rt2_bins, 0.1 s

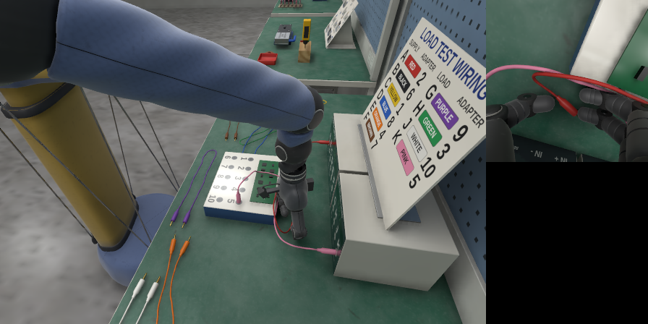R 734 -449 807, 6 1 -100, -14 99 0, 34, tips 0 -29 159, 15 27 159, -15 27 160. Base. Camera 640 -906 1416, -5 76 -65, 100 2 -5

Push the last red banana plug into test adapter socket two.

0 130 128 128 128 128 128 199 128 128 128 128 128 128 128 128 128 128 128 128
